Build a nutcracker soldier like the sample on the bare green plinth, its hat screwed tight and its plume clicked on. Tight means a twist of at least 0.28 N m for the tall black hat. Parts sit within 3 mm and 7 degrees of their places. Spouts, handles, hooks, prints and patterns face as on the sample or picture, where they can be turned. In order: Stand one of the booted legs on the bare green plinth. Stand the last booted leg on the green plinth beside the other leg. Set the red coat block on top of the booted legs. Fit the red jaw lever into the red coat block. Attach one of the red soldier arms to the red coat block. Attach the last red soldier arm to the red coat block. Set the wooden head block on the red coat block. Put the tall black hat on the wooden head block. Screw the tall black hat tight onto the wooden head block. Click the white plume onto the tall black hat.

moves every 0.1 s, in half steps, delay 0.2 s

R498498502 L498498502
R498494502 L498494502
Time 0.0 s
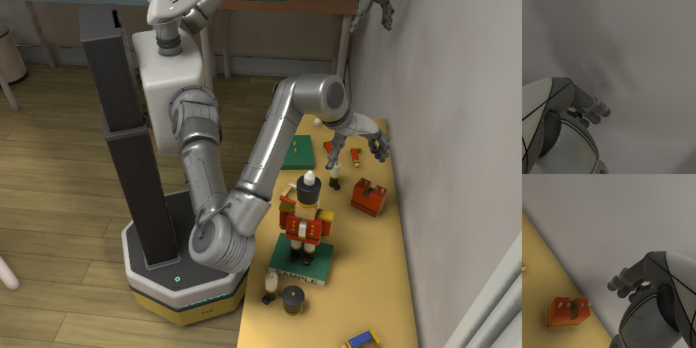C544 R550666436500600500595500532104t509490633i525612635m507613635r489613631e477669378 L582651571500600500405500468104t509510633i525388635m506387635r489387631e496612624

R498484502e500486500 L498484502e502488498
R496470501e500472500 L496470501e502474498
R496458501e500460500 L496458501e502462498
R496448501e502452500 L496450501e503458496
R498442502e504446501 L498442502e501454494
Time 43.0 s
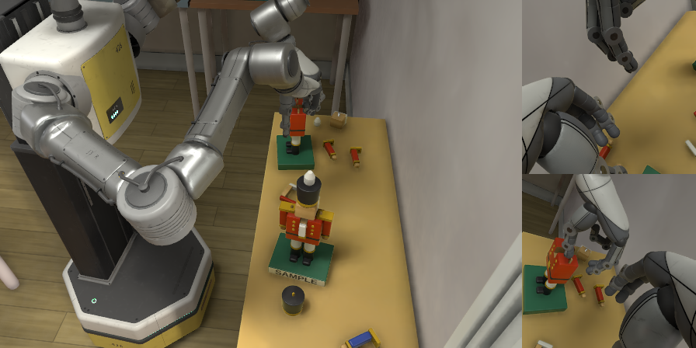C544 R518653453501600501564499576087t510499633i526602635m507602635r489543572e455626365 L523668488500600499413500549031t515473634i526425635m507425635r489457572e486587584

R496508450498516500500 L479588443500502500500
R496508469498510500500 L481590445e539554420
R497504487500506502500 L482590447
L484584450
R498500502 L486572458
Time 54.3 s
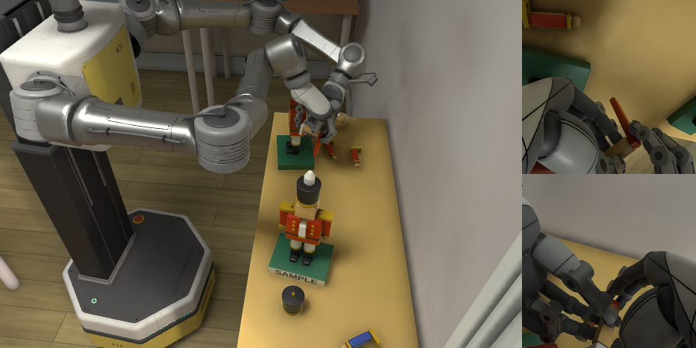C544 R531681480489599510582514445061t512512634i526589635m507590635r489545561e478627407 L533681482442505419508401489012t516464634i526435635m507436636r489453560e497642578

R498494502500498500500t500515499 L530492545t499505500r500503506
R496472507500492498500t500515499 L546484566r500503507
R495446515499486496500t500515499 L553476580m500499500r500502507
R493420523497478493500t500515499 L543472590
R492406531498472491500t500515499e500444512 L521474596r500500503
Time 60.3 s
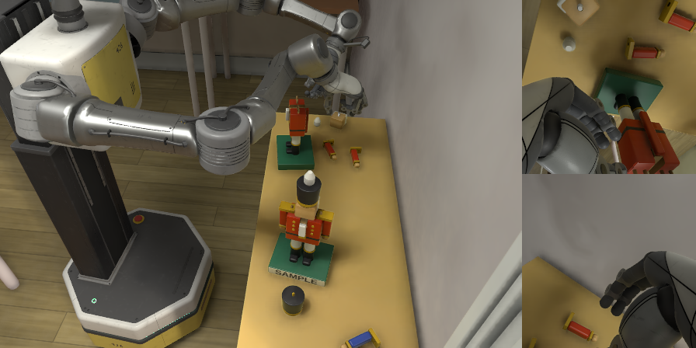C544 R554676494499598520600501502044t514520634i526580635m507581636r489543571e478629408 L535677526442505419508401488025t515470634i526429635m507429636r489456571e486636600

R542594484515500499500t500503499i500497499m500497499e491568513
R538592485515500499500t500501500i500499500m500499500e494564519
R531580490513500498500
R522566492509500498500
R513546498
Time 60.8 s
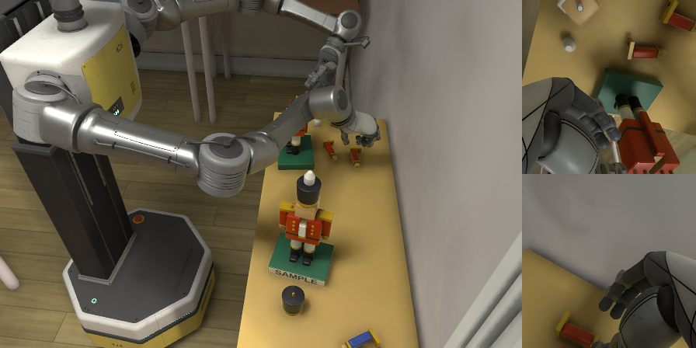C544 R566700490498595533600501502035t514525634i526576635m507576635r489543571e476646409 L535677526442505419508401488025t515470634i526429635m507429636r489456571e486636600

R504530501502500498500
R498514502
hold
R498498500
hold
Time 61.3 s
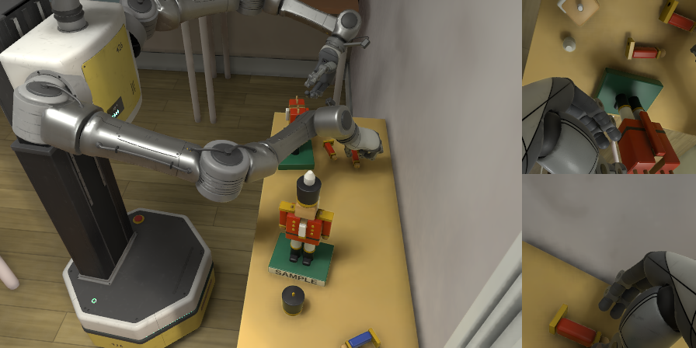C544 R569710490499593536600500503036t514524634i526577635m507577636r489543571e475654413 L535677526442505419508401489025t515470634i526429635m507429636r489456571e486636600

hold
R497516505502502500500t500502500i500498500m500498500
R496532511t501505500i500496500m500496500
R495538513t500505499i500498499m500497499
R497534514t500501500i500499500m500498500
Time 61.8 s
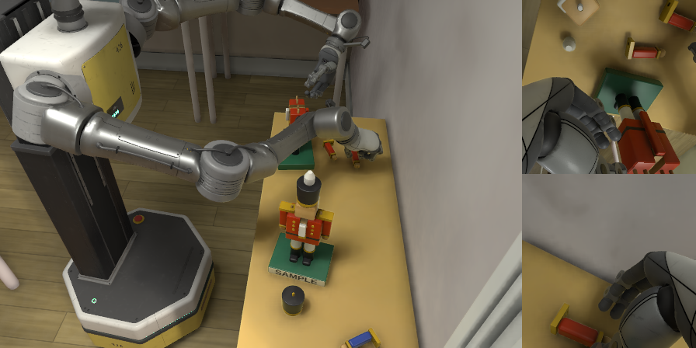C544 R569711491499593536600500502036t514524634i526576635m507576636r489543571e475655414 L534677526442505419508401489025t515470634i526429635m507429636r489456571e486636600

R496524509t500502500i500497500m500496500
R497516505t500503500m500495500
Rt501504500i500495500m500495500
Rt501504500i500496500m500495500
R496500499i500496500m500495500
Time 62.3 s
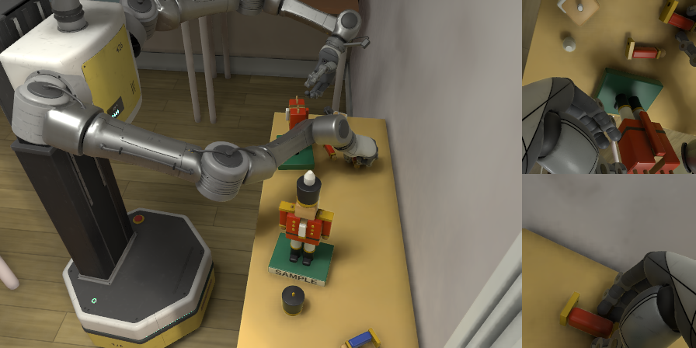C544 R569719494499593536600500502024t515530634i526571635m507569635r489543571e474660419 L534677526442505419508401489025t515470634i526429635m507429636r489456571e486636600

Rt500503500i500495500m500495500
Rt501504500i500495500m500495500
Rt500499500i500495500m500501500
Rt500504499i499499499m499499499
Rt501511497i499497498m499496498r500500498
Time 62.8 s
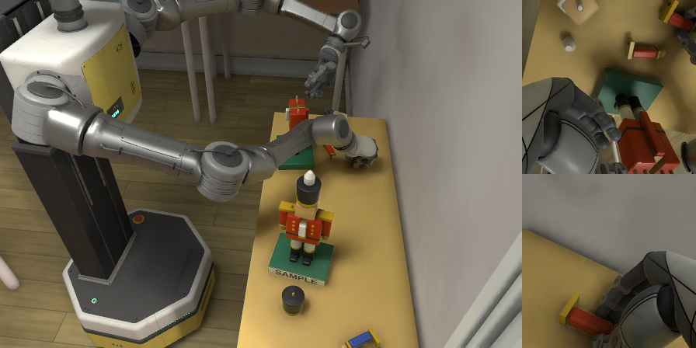C544 R569719494499593536600500502015t516533635i526565636m507564636r489543571e474660419 L534677526442505419508401489025t515470634i526429635m507429636r489456571e486636600

R496496497t502518495i499495498m499492497r500500497
R496488497t502517495i499492498r500500497
R496476499t501513496i499493498r500500497
R496468499t500510497i499494498m500494498r500500497
R496476499t500511497r500500497
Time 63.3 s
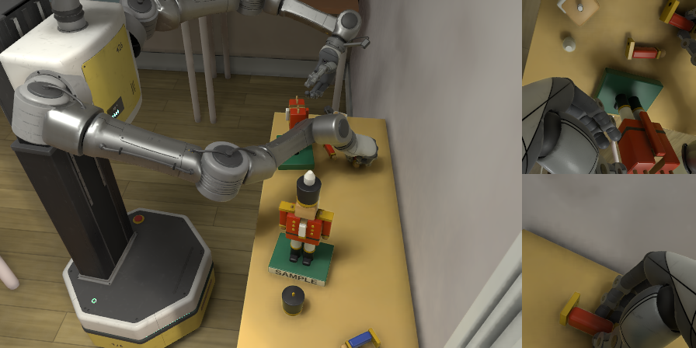C544 R569718494499593536600500502013t516535634i526564635m506564635r489544568e474660419 L535677526442505419508401489025t515470634i526429635m507429636r489456571e486636600

Rt500511497i499495498r500501497
Rt500511497r500501497
Rt500511497r500501497
R495494497500502500500t500511497r500501497 L495494497502498498500t500501500i500498500m500499500
R482478488502508502500t500511497e500490482 L487480491509494498500t499505500i500495500m500495500
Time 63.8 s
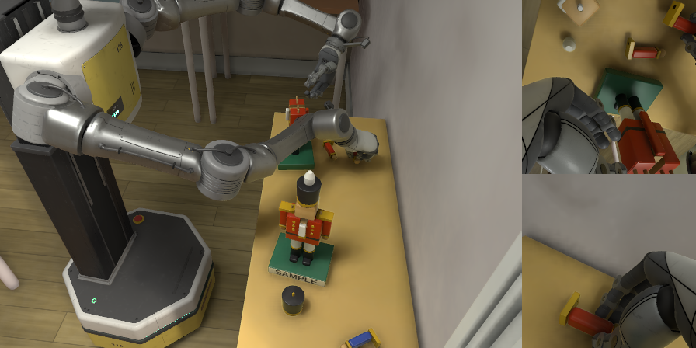C544 R569715494499593536600500502014t516534634i526564635m507564635r489545563e475658417 L535677526442505419508401489025t515470634i526429635m507429636r489456571e486636600

R468464475505514505500t500511497r500501499e497488456 L479462483517490497500t499507500i500493500m500493500
R449452461508522510500t500512496r500501499 L468444475524486495500
R434452452511530515500t500514496i499494498m500493497 L461434470528480493500
R429452449511534517500t501516495i499493498 L460434467530476494500
R428454451511532517500t500516495m499492497 L460440467530474494500
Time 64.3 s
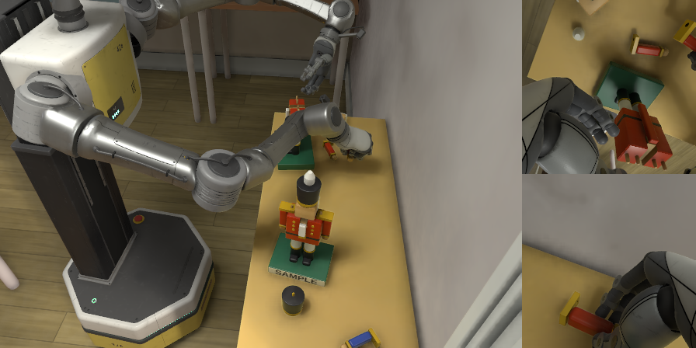C544 R561707488500592540599505489014t516534634i526564635m507564635r489546560e474656408 L530669522449518416506403476038t514476634i526422635m507422636r489456571e483629604

R427456457512532519500t500516495e481492443 L460450467526474495500e486442507
R424460462512532521500t500516495e482490449 L458456467524472495500
R422462472510532520500t500516495m500492496e484494460 L458464467524470495500
R419464477510530520500t500516495e486496469 L458474467522468494500
R417466485512530523500t500516495e487498475 L456488465517466495500
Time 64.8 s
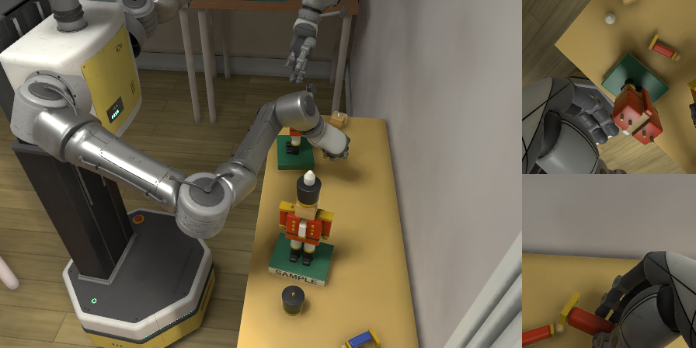C544 R543696478500586550589522461013t516534634i526564635m506563635r489546560e468655390 L521657514473541413510411455039t514477634i526422635m507422636r489456571e477613609

R414468491511530525500t500516495e489500482 L454504464515464495500
R413470497511530525500t500516495e493500486 L454524464513464495500
R412472500511530525500t500516495 L457540463511464494500
R413474505509528524500t500516495 L457554463507464493500
R417474506510526522500t500516495 L459560463506466493500
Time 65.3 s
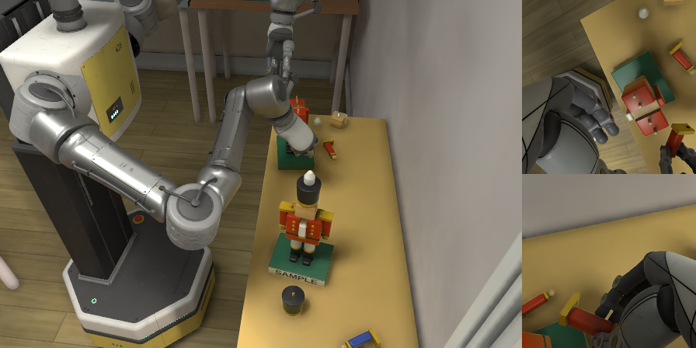C544 R521687476500580559569543442013t516534634i526564635m507563635r489546560e464655383 L511659505504555416521418447039t514477634i526422635m507422636r489456571e475604609

R427478508508522520500t500516495 L464556466504470493500
R439482508507516518500t500516495 L471546470503476495500
R456488507505510515500t500516495 L483532474501484496500
R468492506504508511500t500516495 L492520480500492498500
R483496503t500516495 L496510489
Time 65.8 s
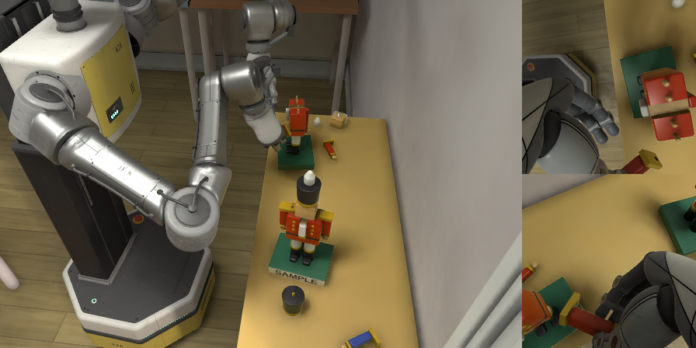C544 R503681478500575566548558434013t516534634i526564635m507563635r489546560e463657383 L503673496529556423530418451039t514477634i526422635m507422636r489456571e481605602

Rt499511497i499495498m499495498
R496498499t499511497
Rt499511497
Rt499511497 L501500496t500497500i500502500m500503500
Rt499511497 L508506483506500501500t500498500i500501500m500501500
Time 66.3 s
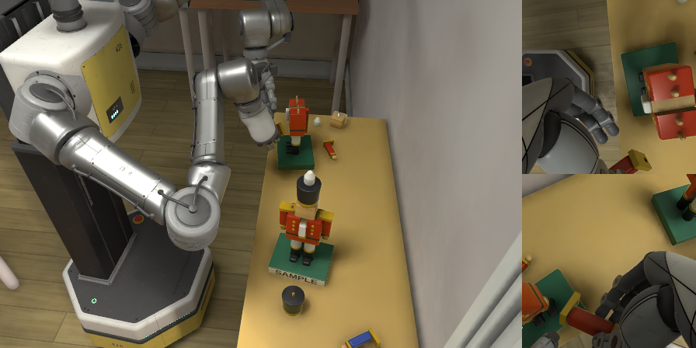C544 R500681478499575566544560433014t516534634i526564635m506564635r489546560e463657383 L503675494531556423530418452039t514477634i526422635m507422636r489456571e483605600

Rt499511497 L512514472509502504500t501492499i499504500m500504499
Rt499511497i499495499m500495498 L513520466t500499500i500502500m500502500
Rt499511497 L510520469504500501500t500497500i500504500m500504500
Rt499511497 L506514479t500497500i500505500m500505500
Rt499511497 L503508486i500505500m500506500e511504484
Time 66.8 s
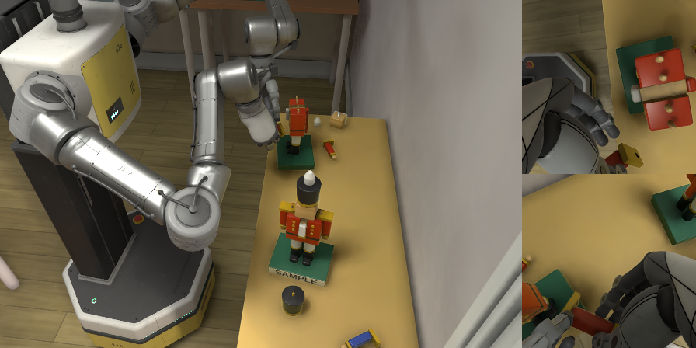C544 R500681478499575566544560433014t516534634i526564635m506564635r489546560e463657383 L506679489529560425532421448030t515472634i526425635m507425635r489456571e488607593

Rt499511497 L500504492t501496500i500505500m500505500e506500489
Rt499511497 Li500505500m500505500
Rt498511497 Lt500497501i500506500m500506500
Rt498511497 L498498500t500499501i500501500m500501500
Rt498511497 Lt501492498i499504499m499503498r500500499
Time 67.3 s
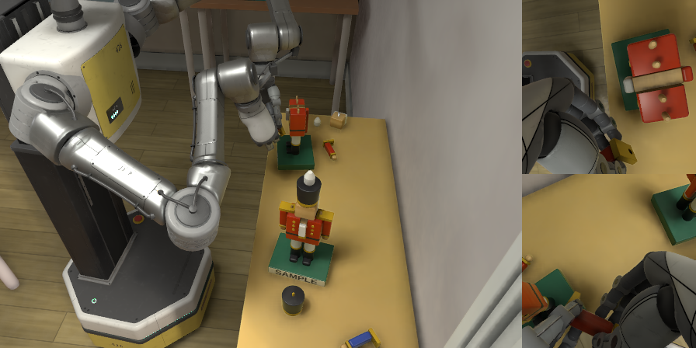C544 R500681478499575566544560433014t516534634i526564635m507564635r489546560e463657383 L507681486529561426532421448019t516468634i526432636m507433636r489456571e491607589

Rt498511497 Lt502483494i499507497m499507496r500500497
Rt498511497 Lt502478492i498511496m499511495
Rt498511497 Lt502479492i498511496r500500497
Rt498511497 Lt502479492i498513496m499512495r500500497
Rt498511497 Lt502479493r500500497
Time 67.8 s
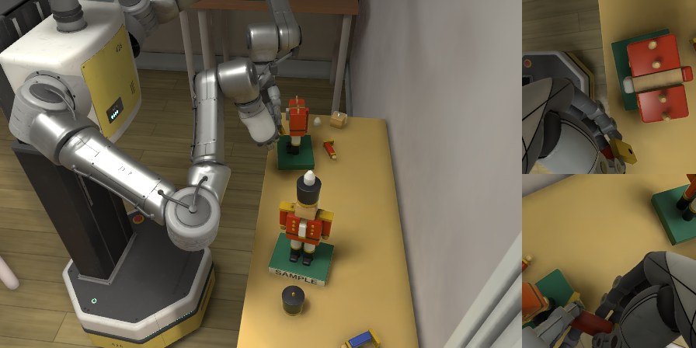C544 R500681478499575566544560433014t516534634i526564635m507564635r489546560e463657383 L507681486529561426532421448015t516465634i526433635m507434635r489456568e491607589

Rt498509498i499496499m500496499 Lt502479493r500500497
R498498500t499503499i500499499m500499499 Lt502479493r500499497
Rt500499500i500501500m500501500 Lt502478493r500499497
R498498498 Lt501478493m500511496
Rt500499500i500501500m500501500 Lt501478492r500499498
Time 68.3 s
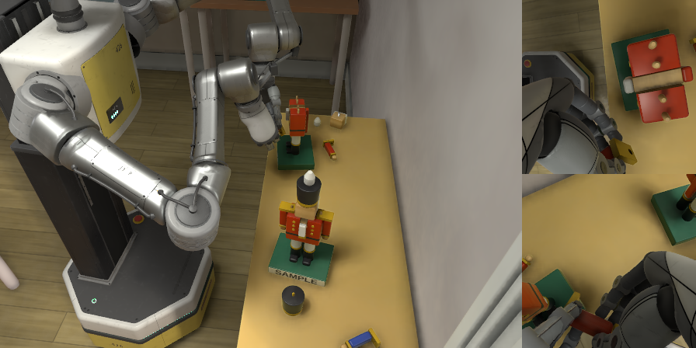C544 R500681478499575566544560433015t516533634i526564635m507564635r489546560e463657383 L507681486529561426532421448015t516466634i526434636m506435635r489456563e491607589

R496498499i500501500m500501500 Lt501478492
Rt500497500i500503500m500503500 Lt501478492r499499499
Rt499494500i500508500m500508500r500499503 Lt501478492r499499499
Rt499495500i500507500r500498506 Lt501478492
Rt500498500r500498508 Lt501478492
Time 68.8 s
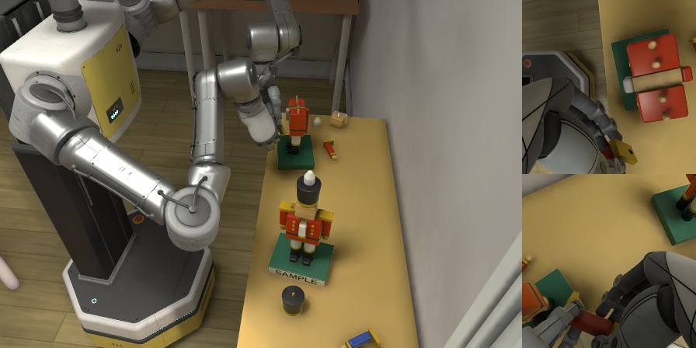C544 R500681478499575566544560433021t515530634i526567635m507567635r489546560e463657383 L507681486529561426532421448015t516466634i526434636m507435636r489454561e491607589

Rt500501500r500498507 Lt501478492
Rr500499505 Lt501478492
Lt501478492e505536507
Lt501478492e506562509
Rr500500501 L498500500t501478492e506576509
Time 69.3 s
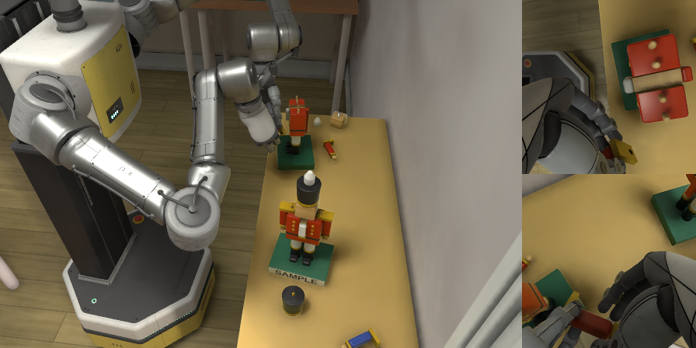C544 R500681478499575566544560433030t515528634i526573635m507573635r489543570e463657383 L507681486529561426532421448015t516466634i526434636m507435636r488454560e491607589

Lt501478492e505582505
Re500502502 Lt501478492e503588505
Re499494496 Lt501478492e504588501
Lt501478492e499590494
Lt501478492e498592489
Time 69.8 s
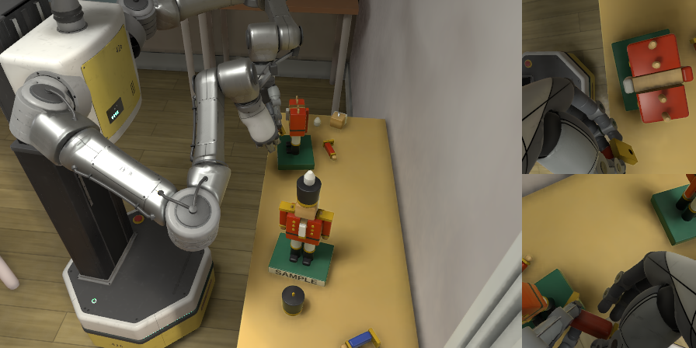C544 R500680478499575566544560433029t515528634i526573635m507573635r489543571e463658383 L507681486529561426532421448015t516466634i526434636m507435636r488454560e492626591

Lt501478492e497586485
Lt500478492e497562485
Lt500478492
Lt500478492
Lt500478492
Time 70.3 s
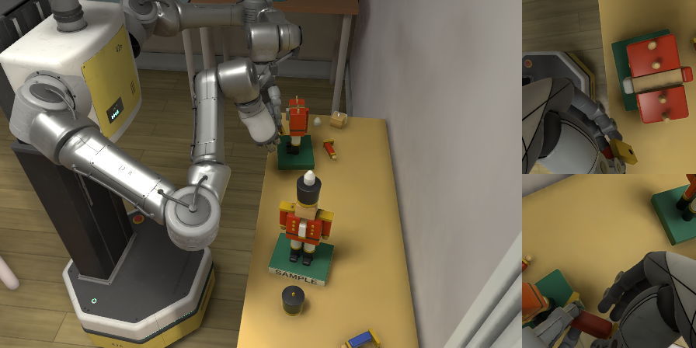C544 R500680478499575566544560433029t515528634i526573635m507573635r489543571e463656383 L507681486529561426532421448015t516466634i526434636m507435636r488454560e491647589

L498498500t500478492
R499494496 Lt500478492
R504476478498498498500 Lt500478492
R512460462495494495500 L496492499500502498500t500478492
R528460455486486489500 L489466504500508492500t500478492
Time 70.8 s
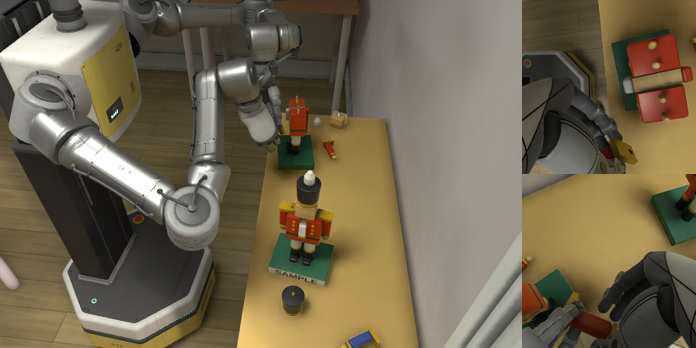C544 R500680477499575566544560433029t515528634i526573635m507573635r489543571e463656383 L507681486529561426532421448015t516466634i526434636m507435636r488454560e491648589

R543472460479480483500 L484438509501516486500t500478492
R550482467475476481500 L479412514500522480500t500478492
R549490471475474483500 L476396516499526475500t500478492
R542494472477474483500 L476390518500528471500t500478492
R535498470477472483500 L476390520500528471500t500478492
